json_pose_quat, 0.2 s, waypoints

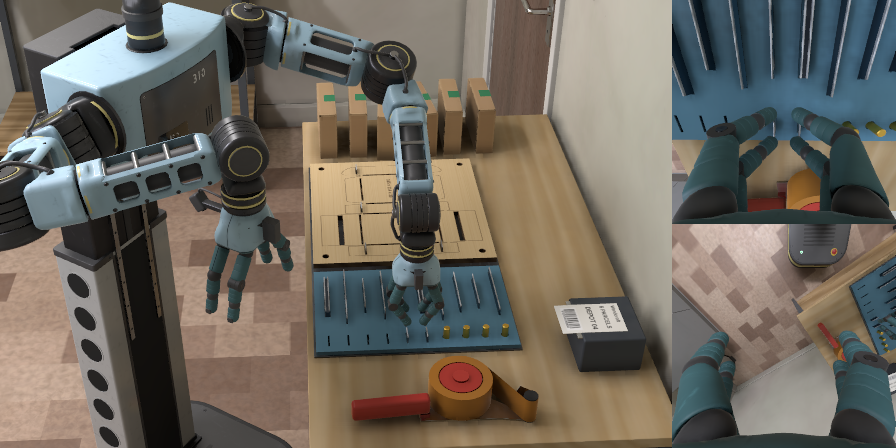R 438 -255 1168, 0 0 -100, 0 100 0, 112, tips 19 -66 131, 19 66 131, -19 66 131, -19 -66 131. L 497 137 859, 0 1 -100, 83 56 0, 14, tips 19 15 131, 19 -15 131, -19 -15 131, -19 15 131. Base. Camera 1151 -1137 2056, -44 69 -57, 85 53 -2
{"right": {"position": [0.438, -0.255, 1.168], "rotation": [0.001, 0.000, -1.000, 0.000], "gripper": 0.112, "thumb": [0.019, -0.066, 0.131], "index": [0.019, 0.066, 0.131], "middle": [-0.019, 0.066, 0.131], "ring": [-0.019, -0.066, 0.131]}, "left": {"position": [0.497, 0.137, 0.859], "rotation": [0.003, -0.467, -0.884, -0.001], "gripper": 0.014, "thumb": [0.019, 0.015, 0.131], "index": [0.019, -0.015, 0.131], "middle": [-0.019, -0.015, 0.131], "ring": [-0.019, 0.015, 0.131]}, "base": [0.000, 0.000, 0.000]}

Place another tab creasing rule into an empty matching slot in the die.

{"right": {"position": [0.438, -0.256, 1.168]}, "left": {"position": [0.506, 0.100, 0.853], "rotation": [0.000, -0.467, -0.884, -0.001], "gripper": 0.015, "thumb": [0.019, 0.016, 0.131], "index": [0.019, -0.016, 0.130]}}
